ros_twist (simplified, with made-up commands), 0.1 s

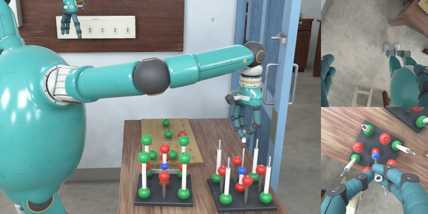R 390 -617 207, 0 -1 -100, 7 100 -1, 0, tips 0 -8 145, 12 4 146, -12 11 147. L 294 326 389, 0 0 -100, 0 -100 0, 126, tips 0 75 145, 12 -74 147, -12 -74 147. Base. Camera -439 -1275 657, 58 74 -34, 79 -61 1

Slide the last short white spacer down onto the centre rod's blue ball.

right_twist: {linear: {x: 0.008, y: 0.004, z: -0.070}, angular: {x: 0.00, y: 0.00, z: 0.00}}
right_gripper: {position: 0.000}
right_thumb: {thumb_x: 0.000, thumb_y: 0.000, thumb_z: 0.000}
right_index: {index_x: 0.000, index_y: 0.000, index_z: 0.000}
right_middle: {middle_x: 0.000, middle_y: 0.000, middle_z: 0.000}
left_twist: {linear: {x: 0.000, y: 0.000, z: 0.000}, angular: {x: 0.00, y: 0.00, z: 0.00}}
left_gripper: {position: 0.126}
left_thumb: {thumb_x: 0.000, thumb_y: 0.000, thumb_z: 0.000}
left_index: {index_x: 0.000, index_y: 0.000, index_z: 0.000}
left_middle: {middle_x: 0.000, middle_y: 0.000, middle_z: 0.000}
cmd_vel: {linear: {x: 0.000, y: 0.000}, angular: {z: 0.00}}
